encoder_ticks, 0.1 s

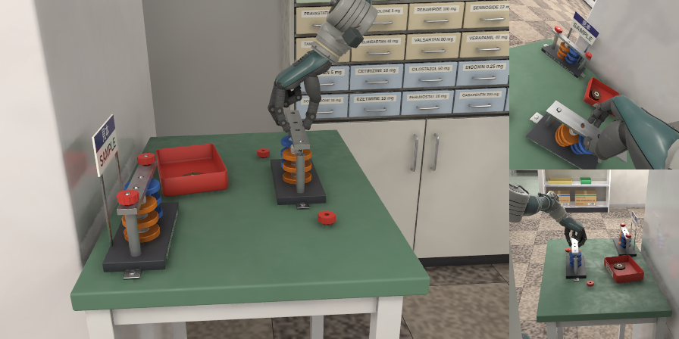R joints 76 37 -103 117 32 -70 86, 489 -21 126, -1 0 -100, 99 16 -1, 23, tips 15 28 124, 24 66 126, 6 66 125, -10 42 56, -22 42 51. Torso joints 826. Camera 452 920 406, 12 -92 -37, -99 -12 -3
2913,2471,878,3379,2415,1250,3022,23,15,28,124,24,66,126,6,66,125,-10,42,56,-22,42,51,826

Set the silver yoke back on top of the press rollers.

2905,2470,876,3374,2406,1254,3024,8,17,46,119,23,58,123,6,57,122,-11,42,56,-21,41,51,826
